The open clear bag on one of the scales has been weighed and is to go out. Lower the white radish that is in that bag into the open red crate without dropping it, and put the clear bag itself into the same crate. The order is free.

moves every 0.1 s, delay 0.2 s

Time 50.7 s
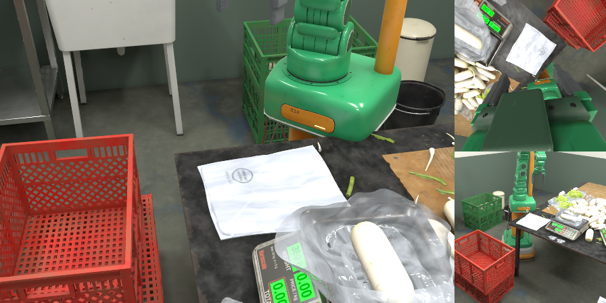C536 R511589459500600501417500556094e538508519

hold
R503502497500499500500
R508506491500497500500
R515512483500494500500
R522517475500492500500
R526522470499490500500
R529525467499490500500
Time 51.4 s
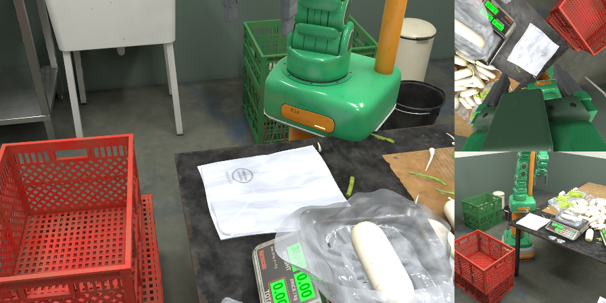C536 R517594452500600501413499550094e541510513

R530526466500490500500
R530525466500489500500
R529525466499489499500
R530527466499489499500
R530528467499489500500
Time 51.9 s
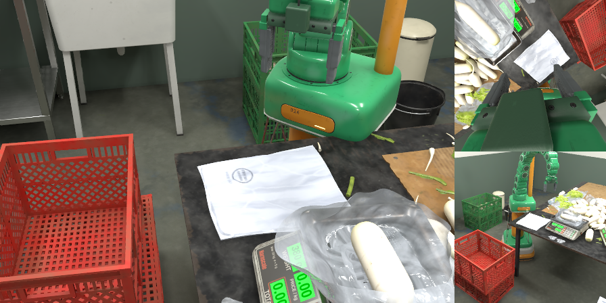C536 R533608434500600501405500531094e548519496

R529528468499488500500
R529528468499488499500
R529529467499488499500
R529528466499488500500
R528529467499488500500
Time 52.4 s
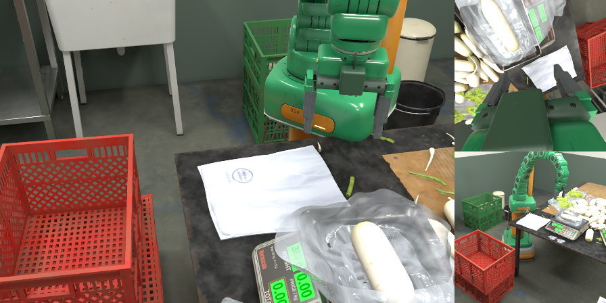C536 R549623416500600501400500510094e556530479

R527529469499487500500
R526528471499488500500
R521523476499490500500
R515516484499492499500
R508511491500496499500
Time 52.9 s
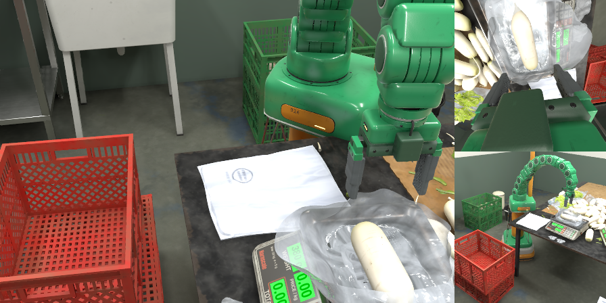C536 R563637400499600500401499488094e565544463

hold
hold
R500499500
hold
R500501500
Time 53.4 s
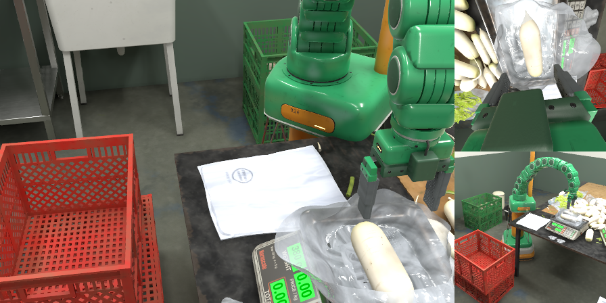C536 R565640398500600500401500484094e565546460

R499509500
R498519499500500500497
R496530498
R495538497
R496541498500501500500
R498540498500501500493
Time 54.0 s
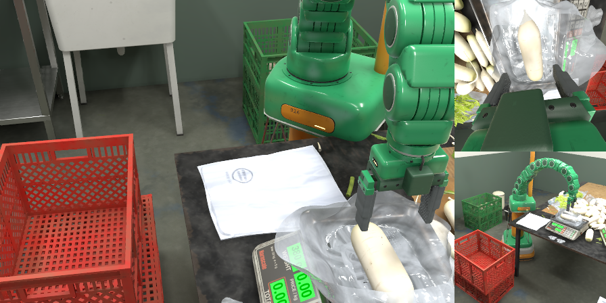C536 R564651397500600500401500484091e565553457

R499537498
R500532500499500500493
R500525500
R500518500
R500509501
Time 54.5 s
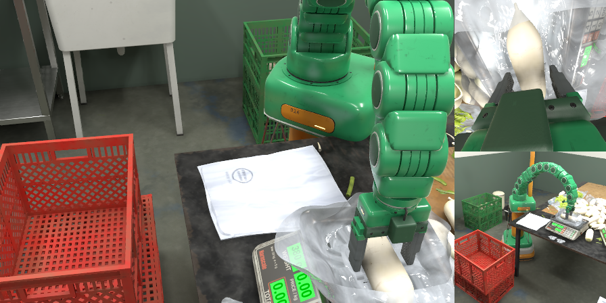C536 R564671396500600500401500485077e564564451

hold
R500500500
R500500499500500500492
hold
R500499500500500500492
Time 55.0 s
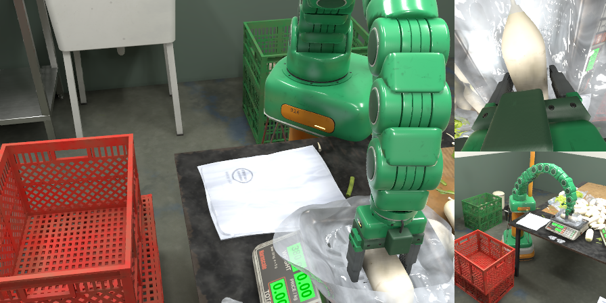C536 R563674397500600500401500485077e564566451

R500499501500500500492
R500500500500500500492
hold
R500498500
R500491500500500500492
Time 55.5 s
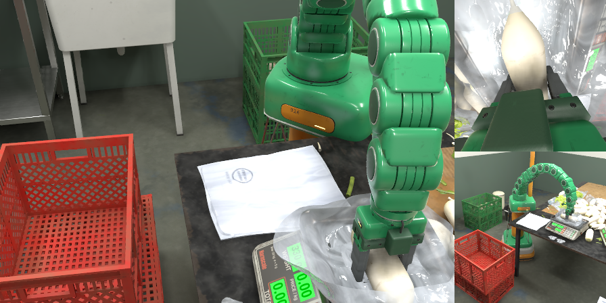C536 R563674396500600500401500485062e564566450

R500481500
R500469501
R500458501
R500452500
R499451500
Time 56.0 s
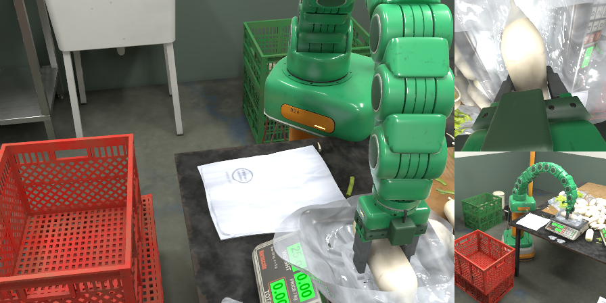C536 R564665397500600500401500485062e565558454

R500453500
R500457500
R500468500
R500478500
R501488500
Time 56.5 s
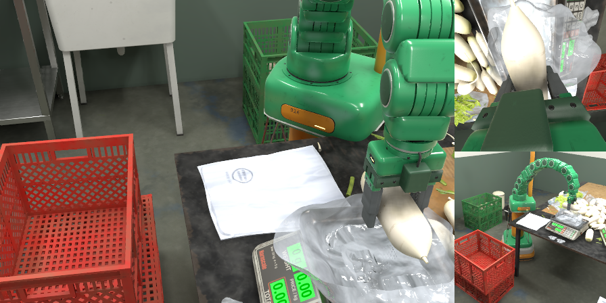C536 R563640396500600500401500485062e564547460

hold
hold
hold
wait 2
R492500506
R483502513
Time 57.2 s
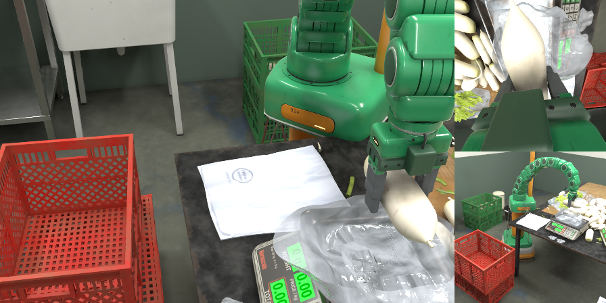C536 R563637396500600500401500485062e564545460

R473503521
R465505529
R459506533
R457505534
R457505535
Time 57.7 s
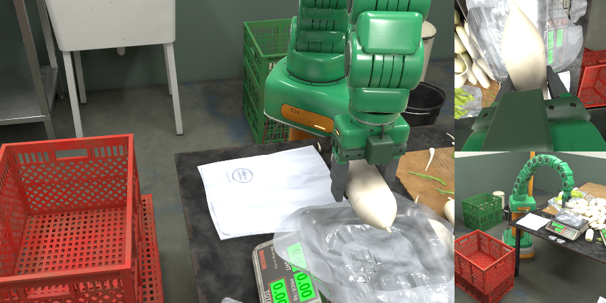C536 R548640409501600500401501485062e554541469

R456506535
R456504535
R456506535
R456506534
R457506535
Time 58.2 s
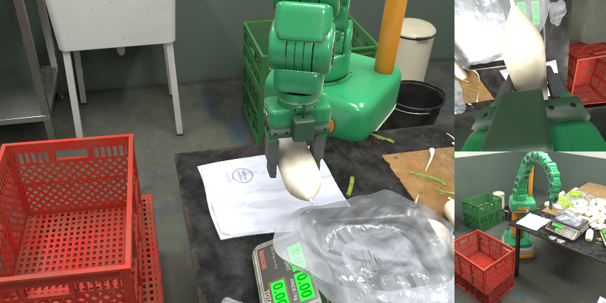C536 R524644428501600499401501485062e538537482

R456505536
R456505535
R456506535500501501500
R456507535
R456508535501500501500
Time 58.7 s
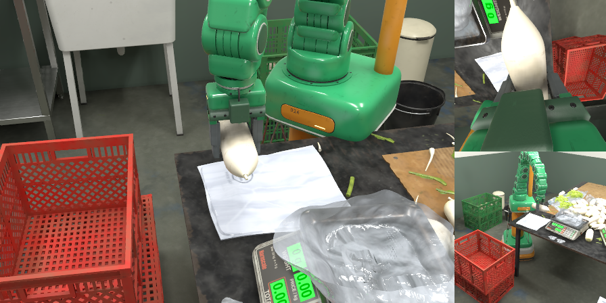C536 R501648447501600499401501485062e520536495

R456509535
R456511535
R456512534
R457514534
R458516535
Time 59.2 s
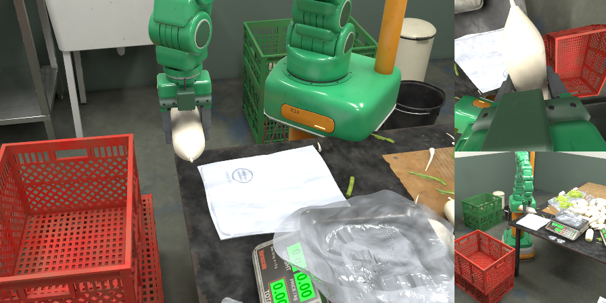C536 R478654465501600499401501485062e502539508

R459517535
R459519534
R458521533
R458522533
R460523533
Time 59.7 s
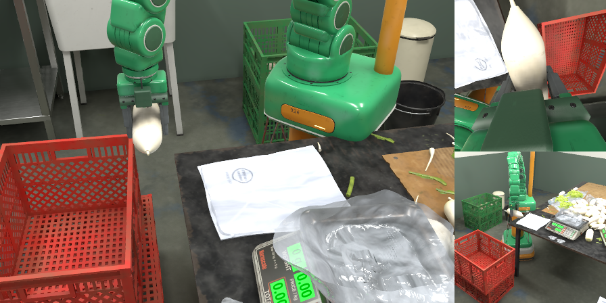C536 R456664483501600499401501484062e483546520

R461525532
R462528532501500501500
R463529532
R463530531
R463531529
